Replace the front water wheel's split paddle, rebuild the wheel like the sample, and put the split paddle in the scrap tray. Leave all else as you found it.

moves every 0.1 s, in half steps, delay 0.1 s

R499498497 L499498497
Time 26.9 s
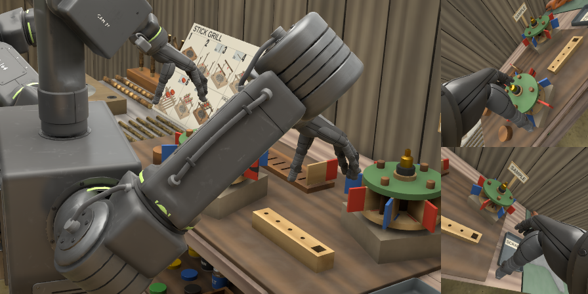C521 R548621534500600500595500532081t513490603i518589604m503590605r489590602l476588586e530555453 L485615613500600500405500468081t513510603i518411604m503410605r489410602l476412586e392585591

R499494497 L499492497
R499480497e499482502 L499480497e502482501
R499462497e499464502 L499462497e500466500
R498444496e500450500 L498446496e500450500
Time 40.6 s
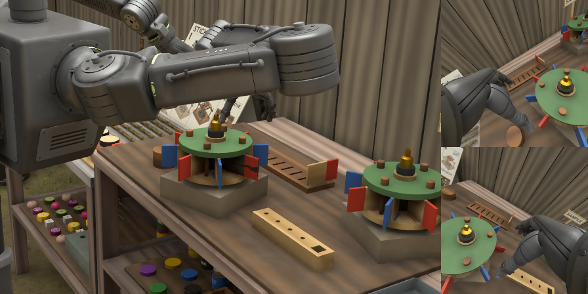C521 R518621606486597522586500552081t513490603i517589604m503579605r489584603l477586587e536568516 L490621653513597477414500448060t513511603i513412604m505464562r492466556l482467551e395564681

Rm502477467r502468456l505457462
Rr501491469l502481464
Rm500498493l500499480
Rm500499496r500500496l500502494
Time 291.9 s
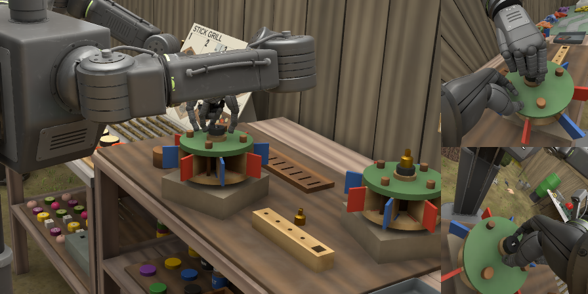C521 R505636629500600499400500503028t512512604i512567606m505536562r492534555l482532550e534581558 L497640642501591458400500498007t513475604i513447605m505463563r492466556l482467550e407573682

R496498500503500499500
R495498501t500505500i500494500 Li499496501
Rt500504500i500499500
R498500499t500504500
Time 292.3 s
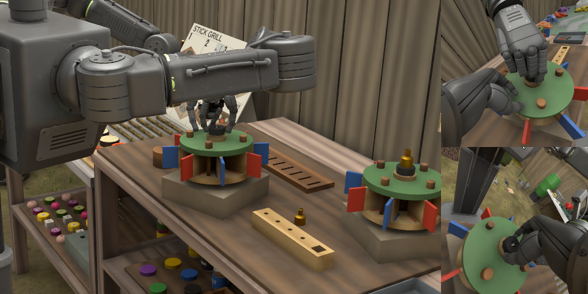C521 R505635629500600500400500503021t513516605i512563606m505536562r492534555l482532550e534581558 L497640642501591458400500498009t513476605i513446605m505463563r492466556l482467550e407573682

Rt500499500i500497500 Lt499502500
R499500497500530500500t500507499i501489498m500500499r500500499e507490481
R498500499500578500500t501515496i502482495m500500497r500500497l501500498 Lt499501500
R499500497500622500500t502519495i503481495e521462415
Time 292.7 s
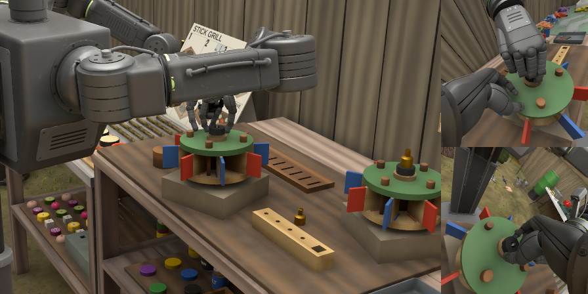C521 R505636629501600500401500512018t512518605i513560605m505536561r492534555l482532550e534581558 L497640642501591458400500498010t513477605i513446605m505463563r492466556l482467550e407573682

R500500496502642501500t503520494i502481494m500500497 L499502495500500500500
R500498496503632502500t503521494i502481494m500500497r500500498l501500498e499420437
R499498497503608502500r500500498
R497498501502588501500m500500497r500500498l500500498 Lt499500500
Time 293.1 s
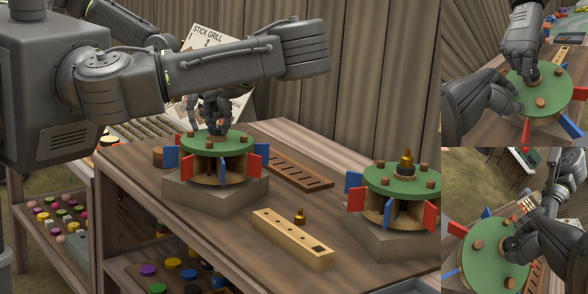C521 R505636629501600500438501578016t512519604i512559605m505537557r492534552l483533547e537572544 L497640642501591458400500498010t512477605i512445606m505463563r492466556l482467550e407573682

R497498501502578501500
R498498496499574502500t504520494m500500498r500500498l500500498e460414525
R497498494501574503500e488476509
R498500496501576503500m500501498r500500498l500501498e517538494 Lt500500499i500499500
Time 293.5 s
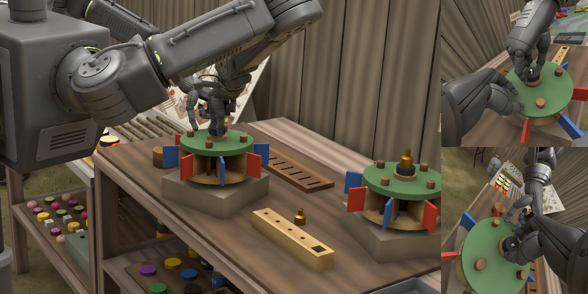C521 R505636629501600499480501598016t512519604i512559605m505537555r492533550l482533545e530554546 L497640642501591458400500498010t512476605i513445606m505463563r492466556l482467550e407573682

R502498501503582499500
R502498501503600499500
R502498501501622498500 L498502499
R499498502503640499500r500501499l500501499e466492598 Lt500500501
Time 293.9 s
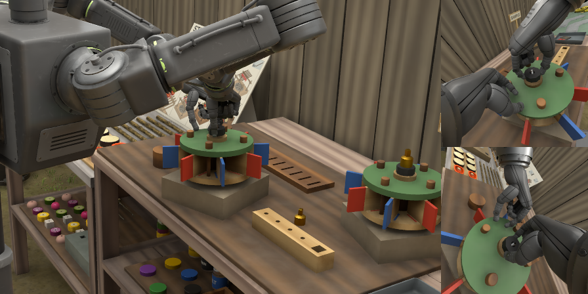C521 R505636629500600500531501595017t513519604i512560605m505538553r492533548l482533544e532559546 L497640642501591458400500498009t512476604i513446605m505463563r492466556l482467550e407573682

R497498501500644500500e429448623
R498498499501610498500e425438602
R499496497499562497500
Rr500501499l500501500 Lt500499500
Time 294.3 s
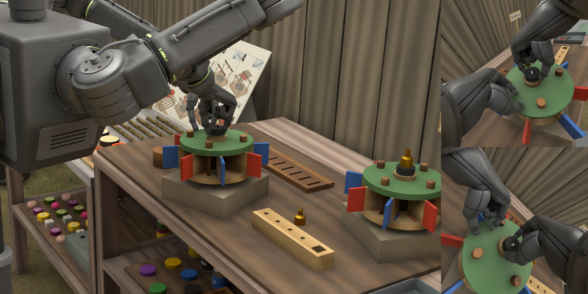C521 R505636629500600501587500549017t512519604i512560605m505538553r492534548l482534543e524554563 L497640642501591458400500498009t512476605i513445605m505463563r492466556l482467550e407573682

R500498496
hold
Li499499501
Rt502516495i503483495r499501500 Lt501500500
R499496497t501507499i501493499r500501500
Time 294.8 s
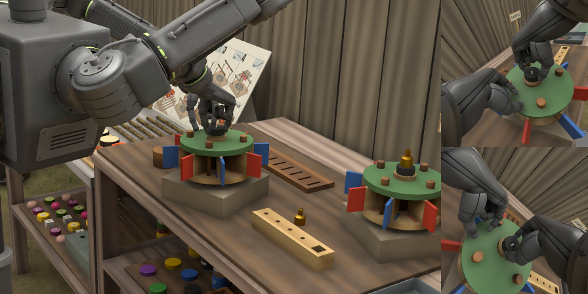C521 R505636629500600500590500545017t513519604i512560605m505538553r492535547l482535543e521552566 L497640642501591458400500498009t512476605i513445606m505463563r492466556l482467550e407573682

Rt500499500i500501500r500499500e492488502 Li499499500
Rt500499500r500499500
R499496497500498500500t500499500i500502500 Lt499500500
R498498499500462500500t500498500i500502500
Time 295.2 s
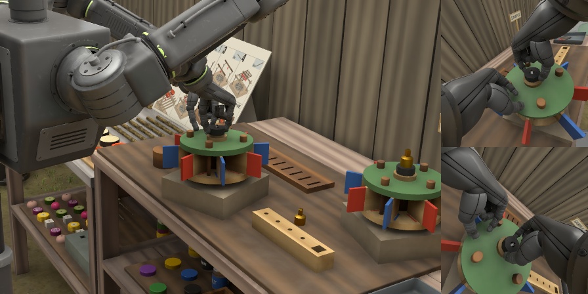C521 R505636629500600500590500545020t513517604i512561605m505538553r492535547l481535543e520550566 L497640642501591458400500498009t513476605i513446606m505463563r492466556l482467550e407573682

R500498500500414500500t500495500i500504500e535502435
R499500497500374500500t500495500i500505500m500499504r500499503l500500502e561526399
R501500494500358500500i500503500m500499506l501498504e567546388
R501500494502368501500m500499506r500499506l501498505e556550403 Li499499500
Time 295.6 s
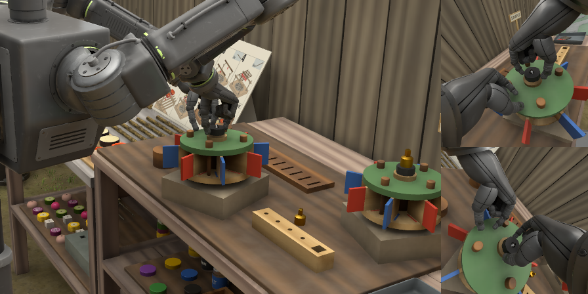C521 R505636629500600499566501576025t513514604i512565605m505537554r492534548l481535543e525551558 L497640642501591458400500498009t512476605i512445606m505463563r492466556l482467550e407574682

R502500497502388501500m500500505l500499503 Li499499499
R500498500502404501500i501500500l500500502
R499498502502414501500m500500502r500500502l500500501e507508483
R501496503503416499500l500500501e525552477 Li500499500
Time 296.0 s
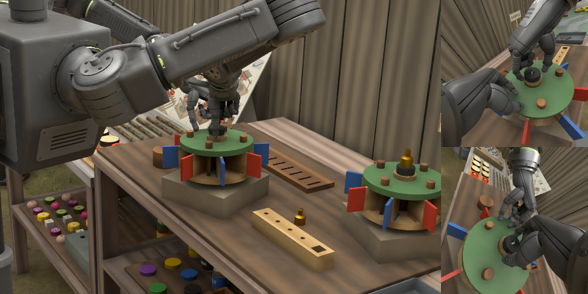C521 R505636628500600498499502600027t513512604i512567605m505536561r492533553l482534548e531555546 L497640642501591458400500498009t512476605i513445605m505463563r492466556l482467550e407573682

R500498500502416501500m500500501r500500502l500500501 Li500500501
R499500497502410501500l500500501 Lt500501500i500501501
R499500497501392503500l501499501
R498500499502372501500e508594546
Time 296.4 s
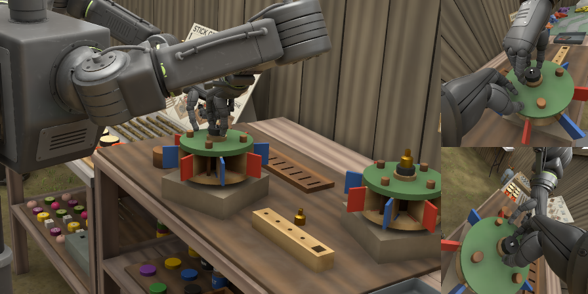C521 R505636629501600499452501587027t513512604i513567605m505536562r492533555l482534549e536566543 L497640642501591458400500498009t513476605i513446605m505463563r492466556l482467550e407573682

R497500498501358503500
R496498500501358503500e476542602 Li500499500
R496498500501396503500
R496498500502442501500
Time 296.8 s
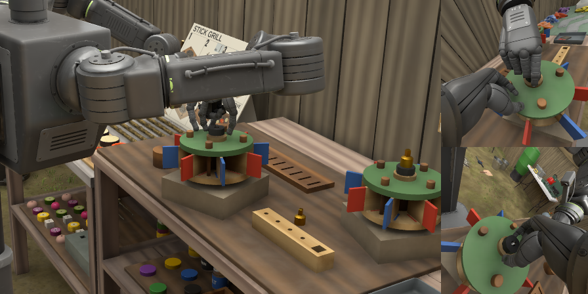C521 R505636629500600500404500528027t513512604i513567605m505536562r492533556l482533550e536580553 L497640642501591458400500498009t513476605i513447606m505463563r492466556l482467550e407573682

hold
Li499499500
hold
hold
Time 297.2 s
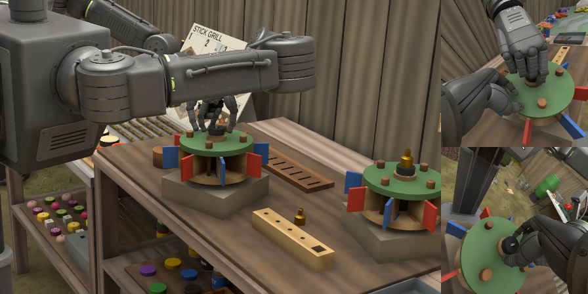C521 R505636629499600501400499503027t513512604i513567605m505536562r492533556l482533550e534581558 L497640642501591458400500498009t513476605i513446605m505463563r492466556l482467550e407573682

hold
R498498499t500505500i500495500 Li500498500
R499496497
R499498497t500505500i500495500
Rt500504500i500495500
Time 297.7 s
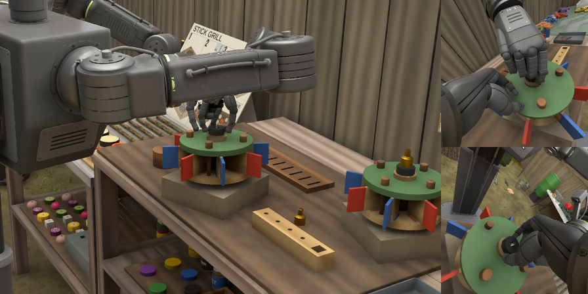C521 R505636629500600501400500503022t513515604i513563605m505536562r492533556l482533550e534581558 L497640642501591458400500498009t513476605i513446605m505463563r492466556l482467550e407573682

Rt500501500i500498500 Li499499500
R498500499500508500500t501508499i501491498m500500499r500501499 Lt499500500
R498502499498550499500t501516497i502484496m500500497r500500497l500500498e511488465
R499502497499596497500t502521495i503480494 Li499499501
R500500496501632498500i502482495m500500497e520450410
